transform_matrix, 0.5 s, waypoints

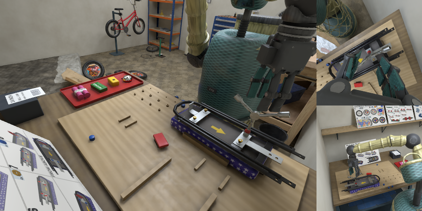R 528 328 204, 0 0 -100, 67 74 0, 53. Camera 978 428 415, -55 -62 -56, -77 64 5
matrix: -0.744 0.668 -0.004 0.528 0.668 0.744 0.000 0.328 0.004 -0.003 -1.000 0.204; gripper: 0.053

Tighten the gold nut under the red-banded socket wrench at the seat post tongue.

matrix: -0.934 -0.358 -0.007 0.528 -0.358 0.934 -0.005 0.329 0.009 -0.002 -1.000 0.207
